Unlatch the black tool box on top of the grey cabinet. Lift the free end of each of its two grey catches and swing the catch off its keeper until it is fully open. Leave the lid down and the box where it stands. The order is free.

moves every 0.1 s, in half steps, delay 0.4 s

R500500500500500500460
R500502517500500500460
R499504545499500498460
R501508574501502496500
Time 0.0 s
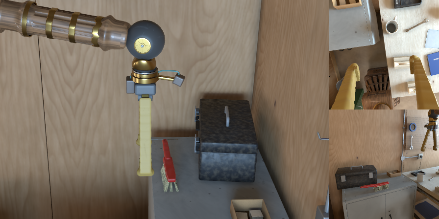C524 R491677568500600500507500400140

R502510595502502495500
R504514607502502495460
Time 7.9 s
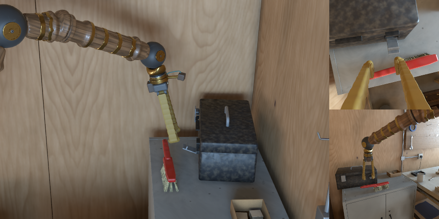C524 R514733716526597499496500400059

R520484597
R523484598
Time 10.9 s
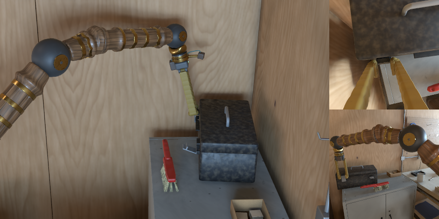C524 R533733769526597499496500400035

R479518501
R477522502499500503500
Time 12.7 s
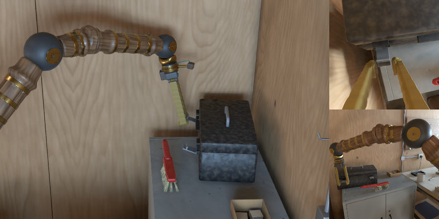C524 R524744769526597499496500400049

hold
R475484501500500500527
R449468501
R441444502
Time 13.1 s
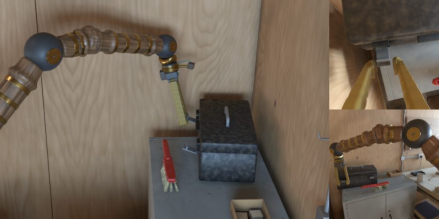C524 R524744769526597499496500400050

R448430502500500500500
R450416503
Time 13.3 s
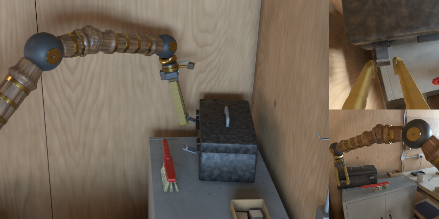C524 R523744769525597499496500400050

R456412503
R468418501
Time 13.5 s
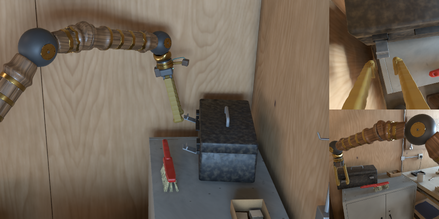C524 R517739769526597499496500400051

R478438499
R489466500
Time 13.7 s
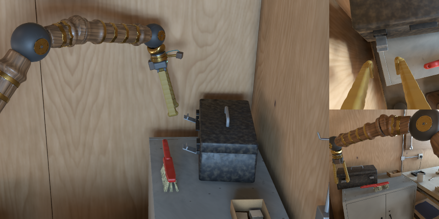C524 R511731770526596499496500400065

hold
hold
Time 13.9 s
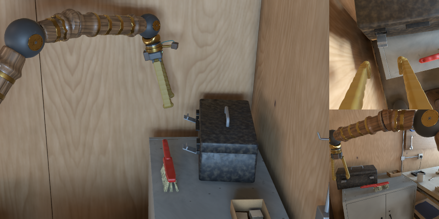C524 R507721770526596499496500400077

hold
hold
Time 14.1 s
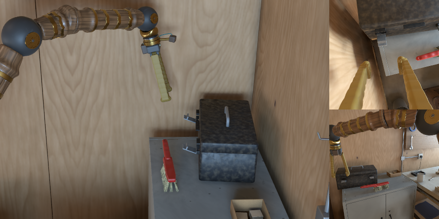C524 R505715770526597499496500400077

hold
hold
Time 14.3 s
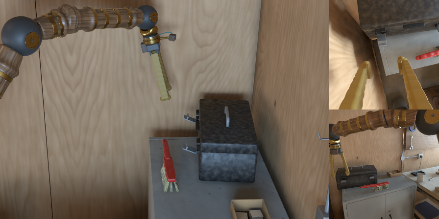C524 R505715770526597499496500400077

hold
hold
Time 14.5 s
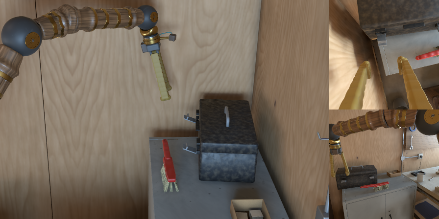C524 R505715770526597499496500400077

hold
hold
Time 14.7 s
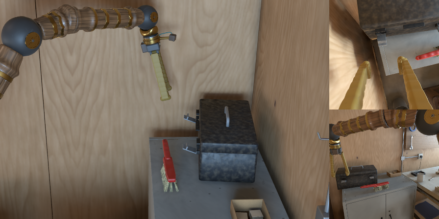C524 R505715770526597499496500400077

hold
hold
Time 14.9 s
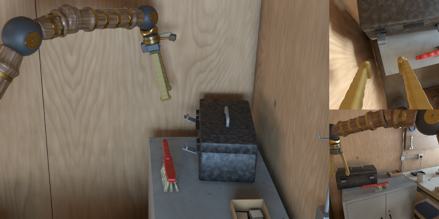C524 R505715770526597499496500400077

hold
hold
